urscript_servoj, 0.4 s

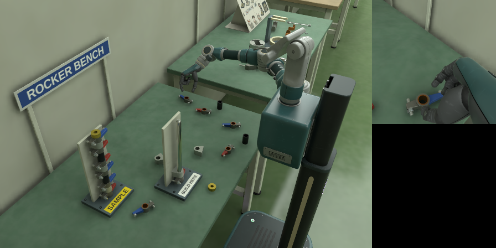R joints 82 55 -92 56 142 -62 -42, 630 -299 803, -18 46 -87, 83 54 11, 24, tips 16 20 124, 15 74 125, 7 44 74, -10 40 66, -22 39 59. Torso joints 543. Base. Camera -141 1058 1825, 39 -68 -63, -87 -50 0
servoj([1.4242, 0.9661, -1.6027, 0.9729, 2.4761, -1.0829, -0.7389])
rq_move(191)
set_thumb([0.016, 0.020, 0.124])
set_index([0.015, 0.074, 0.125])
set_middle([0.007, 0.044, 0.074])
set_ring([-0.010, 0.040, 0.066])
set_little([-0.022, 0.039, 0.059])
set_torso([0.543])
set_base([0.000, 0.000, 0.0000])

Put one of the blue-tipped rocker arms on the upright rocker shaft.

servoj([1.3530, 0.9486, -1.5833, 0.9823, 2.4783, -1.0269, -0.7682])
set_thumb([0.016, 0.019, 0.124])
set_index([0.015, 0.073, 0.125])
set_little([-0.021, 0.039, 0.059])
set_base([0.000, 0.000, 0.0001])
